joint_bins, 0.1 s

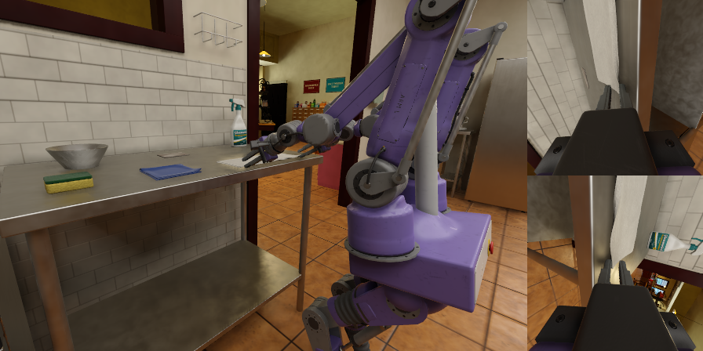R joints -10 -20 126 -26 22 -63, 394 -135 922, 87 0 -49, 49 0 87, 14. L joints 4 -21 126 11 20 -102, 394 194 922, 87 0 -50, -50 0 -87, 14. Torso joints 236. Camera -283 774 1102, 69 -68 -25, -70 -71 2

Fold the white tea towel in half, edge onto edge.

127 116 110 133 136 125 89 128 116 110 126 135 130 88 128
